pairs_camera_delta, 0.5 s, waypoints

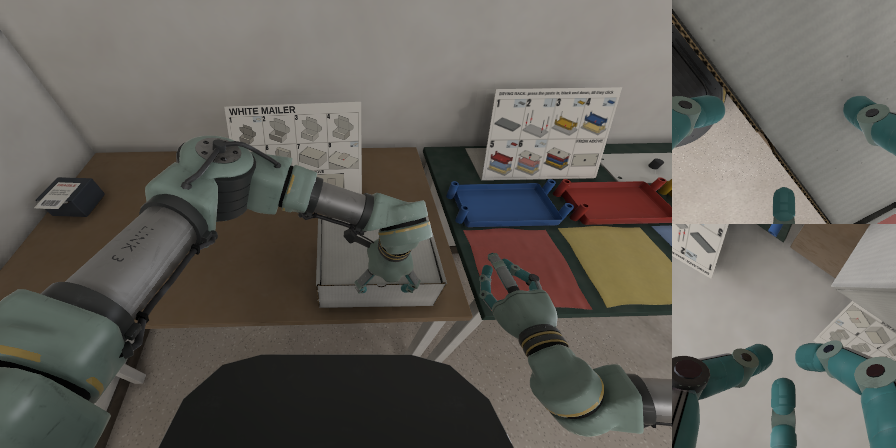R 317 82 583, -1 -62 78, -100 3 2, 20, tips 0 -18 146, 16 9 146, -16 9 147. L 107 119 666, 1 50 86, -1 -86 50, 90, tips 0 53 146, 46 -26 146, -46 -26 147. Base. Head 0 50. Camera 724, 0 -64 -77

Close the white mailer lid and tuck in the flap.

R: position x=+0 y=+0 z=+0 grip=+1 thumb thumb_x=+0 thumb_y=+0 thumb_z=+0 index index_x=+0 index_y=+0 index_z=+0 middle middle_x=+0 middle_y=+0 middle_z=+0 | L: position x=+1 y=+3 z=+14 rotation rx=+6.6 ry=-0.1 rz=+0.0 grip=+1 thumb thumb_x=+0 thumb_y=+0 thumb_z=+0 index index_x=+0 index_y=+1 index_z=+0 middle middle_x=-1 middle_y=+0 middle_z=+0
